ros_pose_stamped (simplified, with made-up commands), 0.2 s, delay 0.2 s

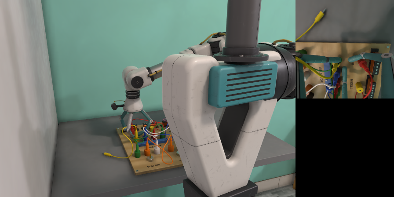R 562 -24 10, 0 0 -100, 80 -60 0, 24, tips 0 -19 167, 16 9 168, -16 9 168. Base. Camera -316 320 516, 86 -40 -31, -43 -90 -1
pose: {position: {x: 0.5622, y: -0.0237, z: 0.0096}, orientation: {x: 0.894, y: 0.448, z: 0.000, w: 0.001}}
gripper: {position: 0.0245}
thumb: {thumb_x: 0.0000, thumb_y: -0.0186, thumb_z: 0.1673}
index: {index_x: 0.0164, index_y: 0.0092, index_z: 0.1681}
middle: {middle_x: -0.0161, middle_y: 0.0091, middle_z: 0.1678}
base: {forward: 0.0000, left: 0.0000, turn_left: 0.000}

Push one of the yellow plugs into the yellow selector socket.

pose: {position: {x: 0.5639, y: -0.0274, z: 0.0137}, orientation: {x: 0.904, y: 0.428, z: 0.000, w: 0.000}}
gripper: {position: 0.0226}
thumb: {thumb_x: 0.0000, thumb_y: -0.0156, thumb_z: 0.1663}
index: {index_x: 0.0161, index_y: 0.0099, index_z: 0.1684}
base: {forward: -0.0001, left: -0.0001, turn_left: 0.000}
